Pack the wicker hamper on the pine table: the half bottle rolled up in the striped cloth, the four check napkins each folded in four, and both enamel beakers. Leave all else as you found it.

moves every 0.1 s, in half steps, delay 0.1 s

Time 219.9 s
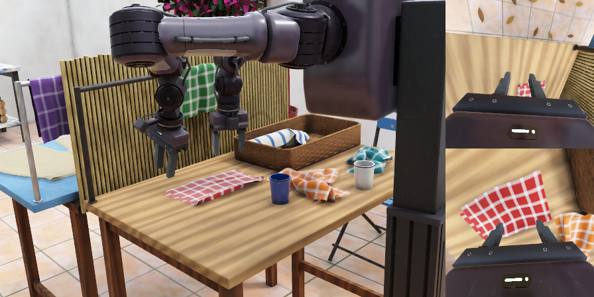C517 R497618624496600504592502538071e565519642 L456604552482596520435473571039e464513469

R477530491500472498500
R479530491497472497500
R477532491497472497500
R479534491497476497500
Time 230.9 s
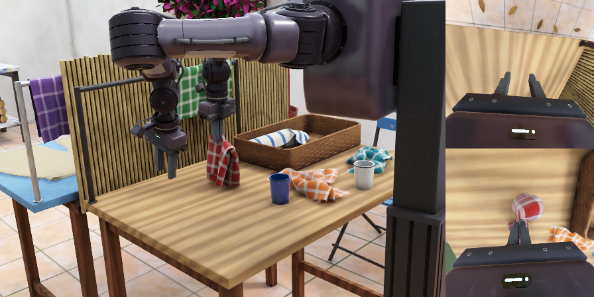C517 R489607622496600505573500568003e559512637 L457607557492597524432478570039e463514470

L508522539514500474500
L509520537514500474500
L509520537514500474500
L509520537512502474500
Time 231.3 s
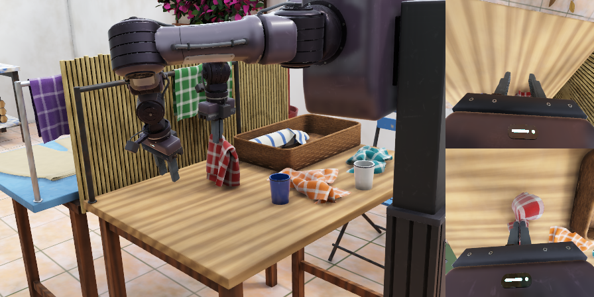C517 R489607622496600505573500568003e559512637 L458612565512593533428485568039e462518473

L508520537512502474500
L508520537514500474500
L508518537514500476500
L507518535512500476500
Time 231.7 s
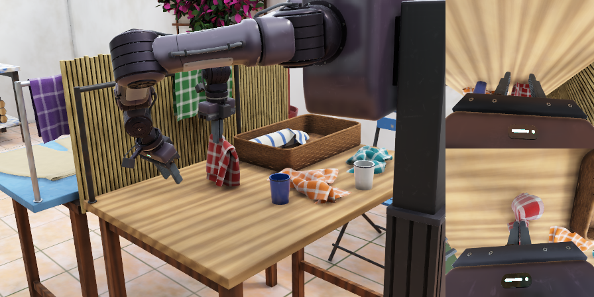C517 R489607622496600505573500568003e559512638 L459617574531585542427493568039e461523479

L507518535512500476500e498524542
L507512527510500481500
L504506517507500488500
L504502509
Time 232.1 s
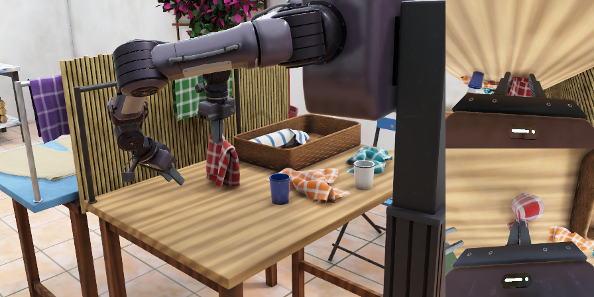C517 R489607622496600505573500568003e559512638 L460621580544576548426500568039e461528486

hold
L504498499500498500500
hold
L502500500500500500500
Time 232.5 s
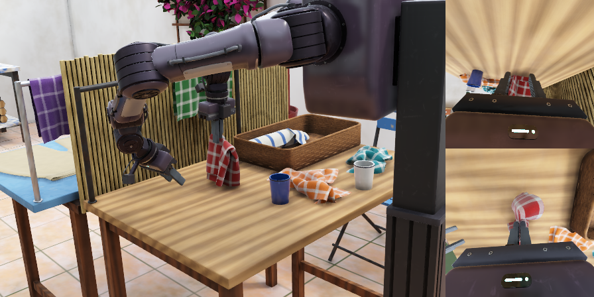C517 R489607622496600505573500568003e559512638 L460621581545574549426501567039e461529487

hold
hold
hold
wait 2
R502498501502496500500
